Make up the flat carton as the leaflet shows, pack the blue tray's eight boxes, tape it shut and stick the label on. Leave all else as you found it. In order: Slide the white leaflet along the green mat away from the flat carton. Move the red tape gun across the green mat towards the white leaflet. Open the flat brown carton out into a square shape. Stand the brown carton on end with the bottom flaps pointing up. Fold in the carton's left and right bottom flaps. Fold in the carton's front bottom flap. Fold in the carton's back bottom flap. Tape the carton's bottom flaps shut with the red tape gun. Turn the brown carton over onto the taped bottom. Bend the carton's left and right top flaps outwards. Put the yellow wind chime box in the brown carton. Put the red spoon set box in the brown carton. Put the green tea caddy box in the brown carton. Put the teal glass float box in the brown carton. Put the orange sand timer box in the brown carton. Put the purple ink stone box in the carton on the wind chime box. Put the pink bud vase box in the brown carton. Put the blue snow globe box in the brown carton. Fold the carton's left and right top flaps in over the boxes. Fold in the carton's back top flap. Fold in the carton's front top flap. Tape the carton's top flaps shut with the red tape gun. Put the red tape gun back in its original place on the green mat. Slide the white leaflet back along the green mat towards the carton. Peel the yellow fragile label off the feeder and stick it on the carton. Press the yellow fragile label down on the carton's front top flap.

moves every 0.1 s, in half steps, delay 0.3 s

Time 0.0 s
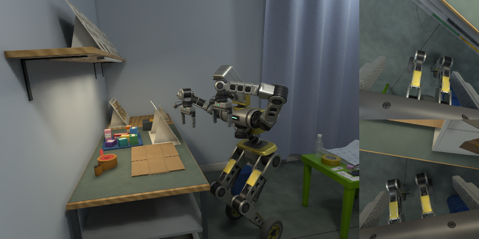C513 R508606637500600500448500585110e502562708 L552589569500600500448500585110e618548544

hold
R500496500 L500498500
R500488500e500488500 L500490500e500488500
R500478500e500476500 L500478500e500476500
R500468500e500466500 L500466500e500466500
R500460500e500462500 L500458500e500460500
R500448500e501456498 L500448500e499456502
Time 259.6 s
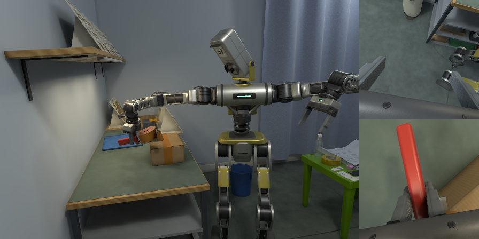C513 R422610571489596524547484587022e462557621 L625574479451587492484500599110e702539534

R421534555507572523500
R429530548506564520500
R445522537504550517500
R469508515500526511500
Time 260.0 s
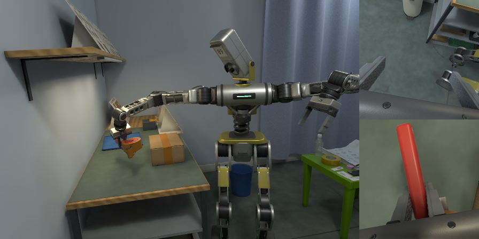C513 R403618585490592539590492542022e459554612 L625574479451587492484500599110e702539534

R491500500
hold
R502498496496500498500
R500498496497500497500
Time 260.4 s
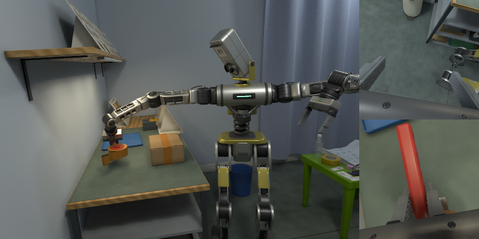C513 R393623592493589544599501514022e457553602 L625574479451587492484500599110e702539534

hold
hold
R503498499496500498500
hold
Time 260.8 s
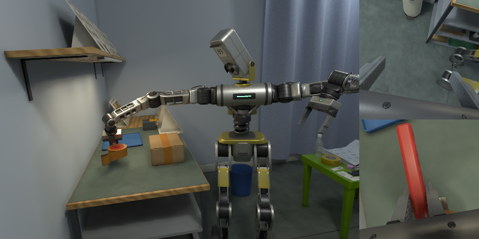C513 R393623591493590544599500514022e457553601 L625574479451587492484500599110e702539534

hold
hold
R500532500
R500562500
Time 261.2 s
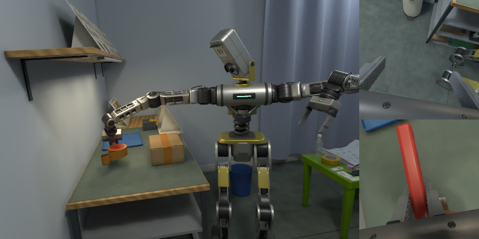C513 R393623591494590543599500514022e457553602 L625574479451587492484500599110e702539534

R498560499
R499538497
R503526499
R502524501500500500510
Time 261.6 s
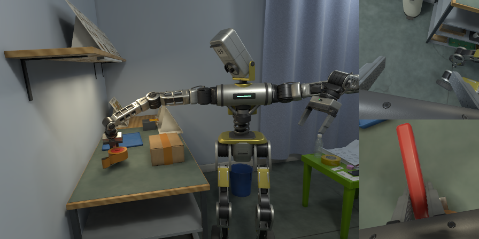C513 R393631591494590544599500514022e457555596 L625575479451587492484500599110e702539534

R500516500500500500507
hold
hold
R498498499499500502500
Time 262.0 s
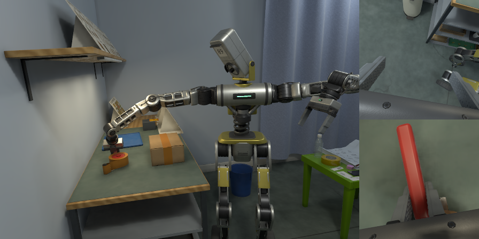C513 R393637591494590544599500514031e457558592 L625574479451587492484500599110e702539534

R485498495492498508500
R471498492486498516500
R463496490482496521500
R461496489481496522500
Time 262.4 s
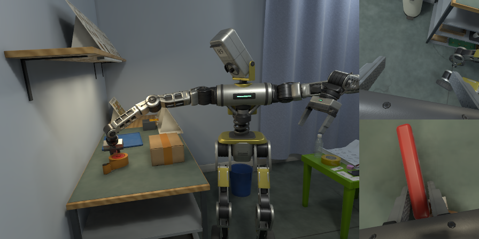C513 R393638591493590543599501514029e457557593 L625575479451587492484500599110e702539534

R460496491481496522500
R461498489481496522500
R460498491481498522497
R460496491481498524500
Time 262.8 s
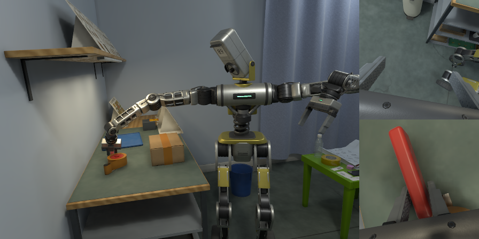C513 R385637589479593531597517516030e457555599 L625575479451587492484500599110e702539534

R458496490481498524500
R461496489481498522516
R475496493489498515500
hold
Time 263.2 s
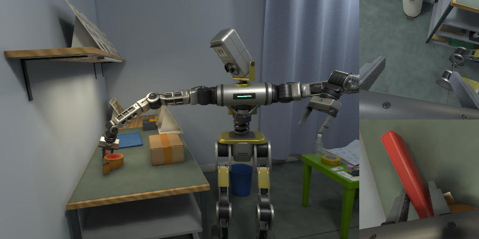C513 R378636587464592518593534515032e457555604 L625575479451587492484500599110e702539534

hold
R503496499500500500503
R518470495
R533438490500500500503
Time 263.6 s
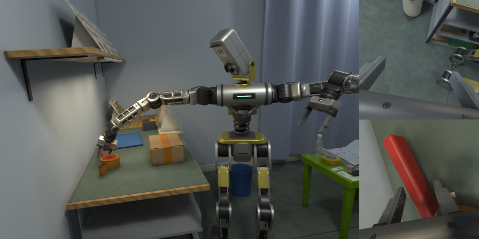C513 R374635586456589511590542513048e457555605 L625575479451587492484500599110e702539534

R539416491
R536418492
R524450495
R510484498
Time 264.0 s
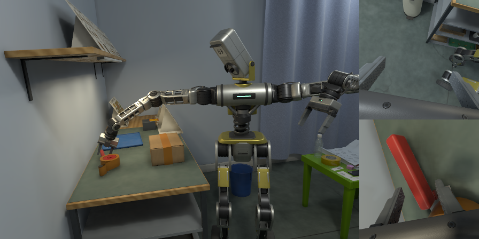C513 R378627584456589511590542513054e460552617 L625574479451587492484500599110e702539534

hold
hold
hold
hold
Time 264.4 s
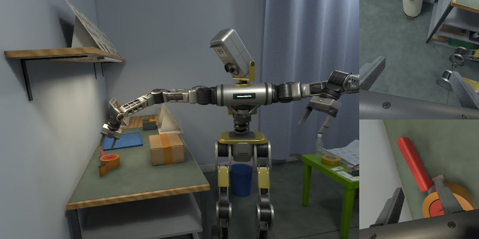C513 R382617583456589511590542513054e461552621 L625575479451587492484500599110e702539534

R499500502
hold
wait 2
R520456498 L482486462511474500473
R541416492 L462470422522450501460
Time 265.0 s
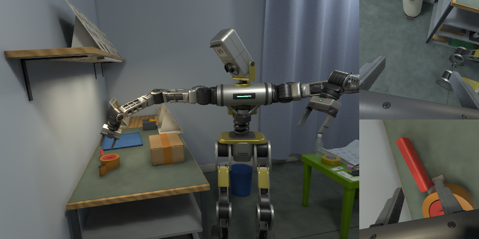C513 R382618584456589511590542513054e461552621 L625575479451587492484500599110e702539534

R556412472500490500500 L452464405527440503500
R566432448501478498500 L454464406526438505500e426458439
R574448430501470498500 L454462406525436507500e423460447
R580460417499466497500 L456464411523440508500e422468453
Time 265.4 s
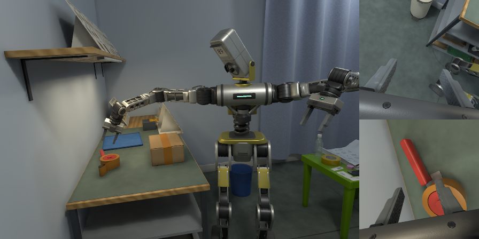C513 R389605581456589510589542516054e464550627 L619570466452587489458488590070e693534525

R582466413500464496500 L470480443515462506500
R584466412502462496500
R584466412501462498500 L501498498
R584466412499464497500
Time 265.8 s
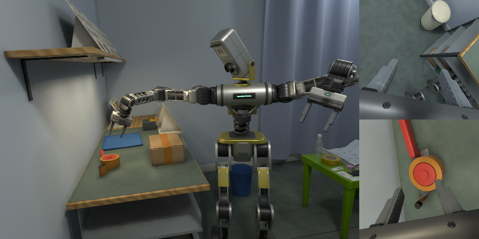C513 R406595565456590500584541536054e465550629 L610563449453587485428472564070e679528515

R582466412500464496500
R582466413502462496500
R583466414501462498500
R583466414499464497500
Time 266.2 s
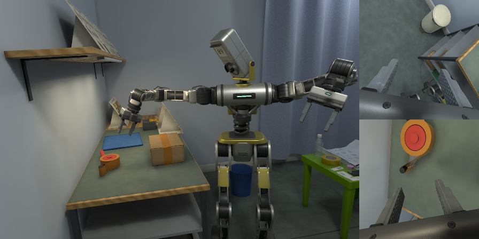C513 R424588547459591488571540558054e462550623 L610563449453587485428472563070e678528515

R583468414501464498500
R583468414501464498500
R583466414501464498500
R583464416501464498500
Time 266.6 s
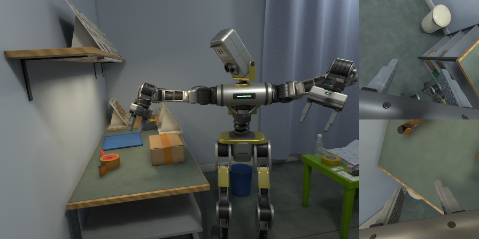C513 R442581529465591479553538575054e458550611 L611563449453587485428472563070e679528515

R583466416501464498500e500490410
R583466416501464498500e504484410
R583466416503462499500e510482406
R584466417503462499500e517482407
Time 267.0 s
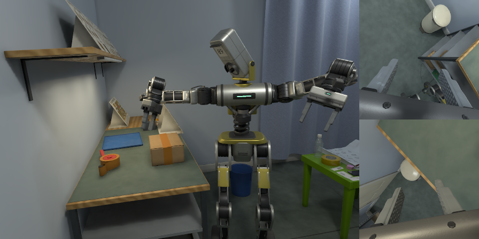C513 R460573512473592471532537587054e457549592 L611563449453587485428472563070e679528515

R584466417501464498500e524478410
R579468423501466498500e528482416
R549480452501478498500
R519494482
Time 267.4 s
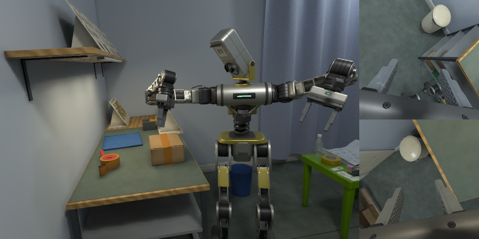C513 R478566494482593467507535593054e460544572 L611563449453587485428472563070e679528515

R500500500498500499500
R497500501
B500500499
B496500494
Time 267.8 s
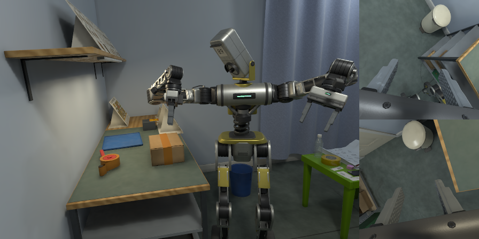C513 R485563488486593465499535594054e463543565 L610563449453587485428472563070e679528515

B489500485
B480500474
R498498506 L498498504 B472501463
L497498501 B465502452
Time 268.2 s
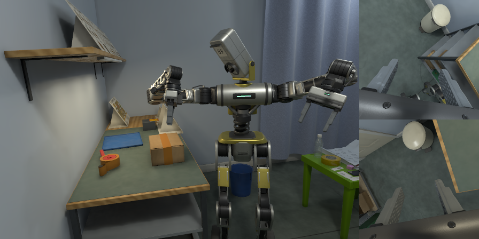C513 R483564491485593466500535594054e463543570 L608563450453587486429472565070e677528515

B459502443
L497500501 B453503436
B449503430
R501498504 B445504425
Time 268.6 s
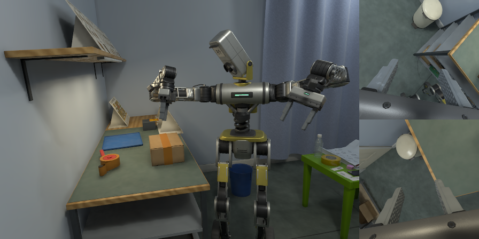C513 R473564520481593468513535593054e464543601 L591563462451587492438472574070e669528517

B443504421
R500500502 L500498502 B442504419
B442504419
B442505421
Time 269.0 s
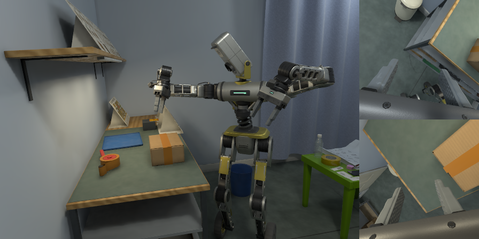C513 R465563570474593472533535588054e474543650 L568563487451587503456472585070e656528524

B445504425
B448504429
B453503435
R500500498 L501502498 B458502442
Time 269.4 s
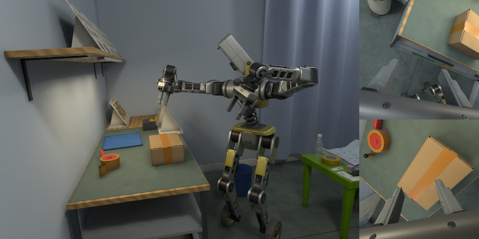C513 R470563623469593479552535577054e497543699 L551563519453587514477472593070e644528533

B465501452
R499500496 B472501461
B480501471
L500502496 B488500482
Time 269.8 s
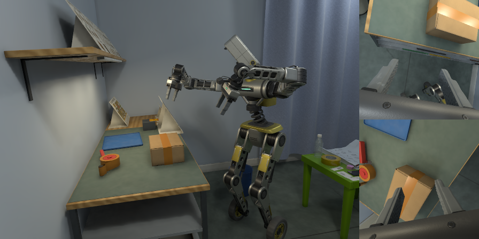C513 R481563661465593485565535567054e521543731 L543563544456587522494472596070e637528542

R499502494
B501500496
R498502496 B504500490
L500500500 B506500481
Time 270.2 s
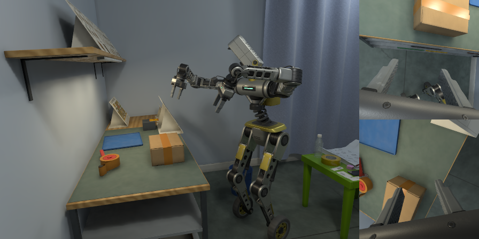C513 R486563672464593487569535563054e530543740 L541563552457587525499472596070e635528545

R500500504 B508500473
B510500466
L498500501 B512499459
R498500501 B515499453
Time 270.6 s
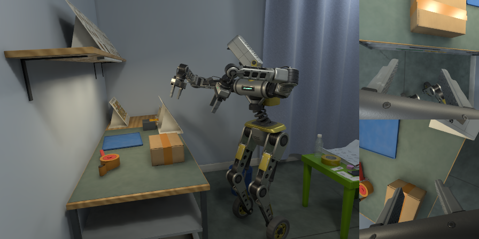C513 R485563678464593489572535560054e532543744 L534563556458587527504472596070e627528544

R499500503 B517499447
B519499441
B520499435
R500500503 L498500501 B522499431
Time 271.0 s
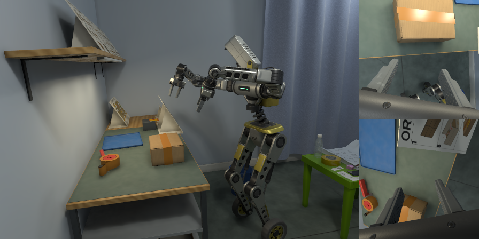C513 R482563696463593494579535549054e538543754 L514563568463587532517472595070e605528544

B523499427
B525498423
B526498419
L500500503 B526498417
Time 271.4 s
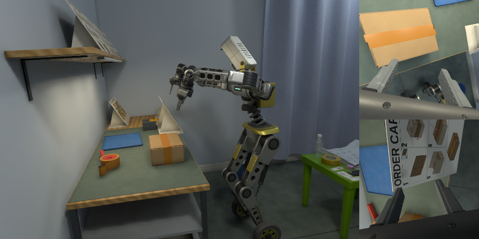C513 R483563723462593501588535532054e549543769 L488563591470587539536472589070e572528549

B526498416
B527498415
B528498414
B527498414
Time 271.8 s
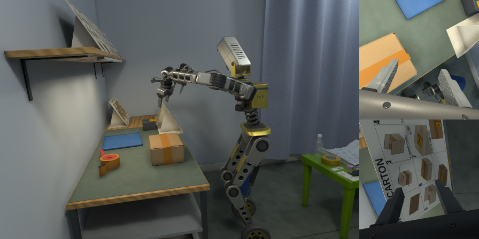C513 R491563754464593511593535510054e566543782 L464563625480587545556472578070e536528563

B527498415
R502500501 B526498417
B526498420
B525498423
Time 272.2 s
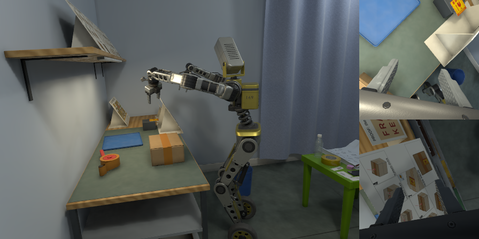C513 R507563783468593519593535486054e587543792 L448563665492587549574472561070e502528587

B524498426
B522498430
B520499435
B519499440
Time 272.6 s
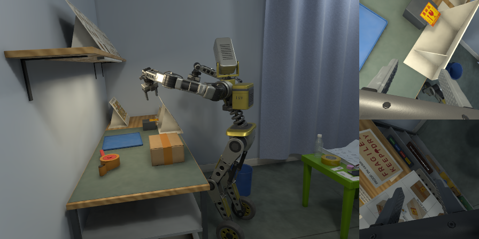C513 R527563806473593526587535465054e607543796 L443563704504587549586472542070e477528616

B517499446
R498500500 L500500498 B515499452
B513500459
B511500465
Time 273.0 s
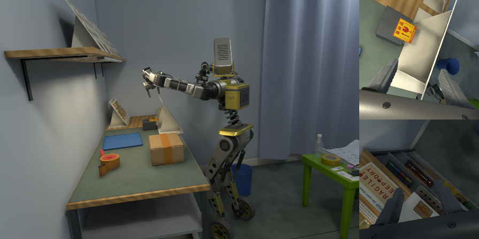C513 R547563820478593531579535450054e624543795 L445563735513587548592472526070e464528642

R498500498 L498500498 B509500472
B506500480
B504500488
R498498499 L499498496
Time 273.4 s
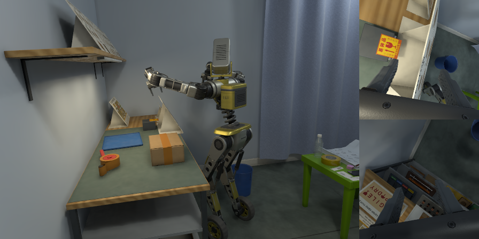C513 R559563826482593533573535442054e633543793 L449563753518587546595472516070e457528658

hold
R499500498
L500500500
hold
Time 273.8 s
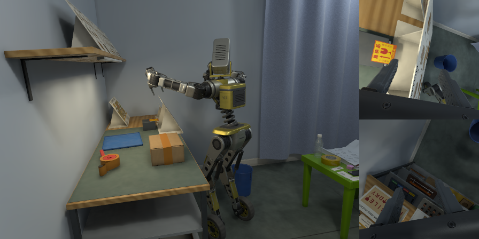C513 R561563827482593533572535440054e634543793 L450563756519587546595472514070e456528661

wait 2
E506500
E523501
E550501
E581502
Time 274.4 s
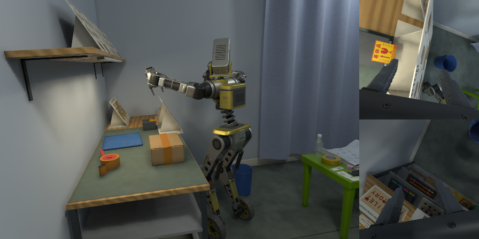C513 R561563827482593533572535441054e634543793 L450563756519587546595472514070e456528661

E610502
E635503
E653503
E663503
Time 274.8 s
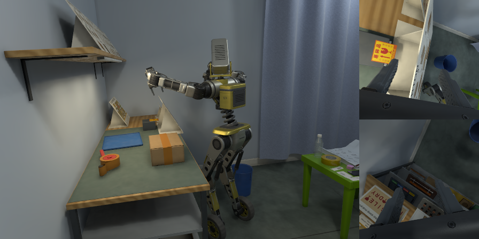C513 R561563827482593533572535440054e634543793 L450563756519587546595472514070e456528661

E666503
E660503
E647503
E626503
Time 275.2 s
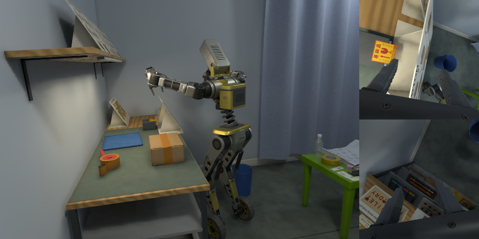C513 R561563827482593533572535440054e634543793 L450563756519587546595472514070e456528661

E599502
E567502
hold
hold
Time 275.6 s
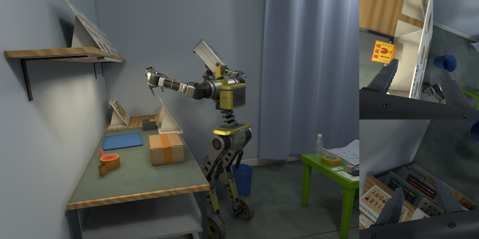C513 R561563827482593533572535440054e634543793 L450563756519587546595472514070e456528661

hold
hold
hold
hold
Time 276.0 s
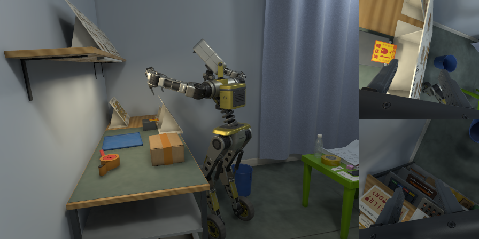C513 R561563827482593533572535440054e634543793 L450563756519587546595472514070e456528661

hold
L506528501502500489487
L514556499502500479474
L516570499503500473500
L516566501503500475490
L518554500503500483500
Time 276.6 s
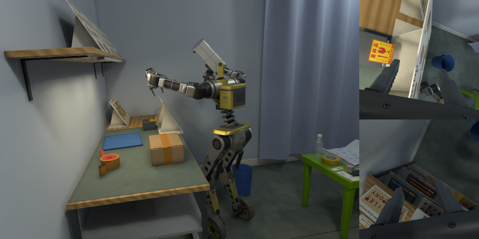C513 R561563827482593533572535440054e634543793 L452569756525585546593465514044e455532661

L521542502502500489490e497516495
L521534502501498494500
L519532502501498494500
L513520502
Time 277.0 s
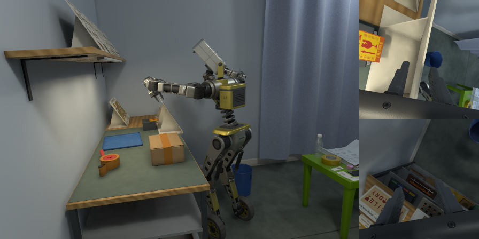C513 R561563827482593533572535440054e634543793 L455580756536580548587453513024e453539660

hold
L500500500
L500500500500500500476
hold
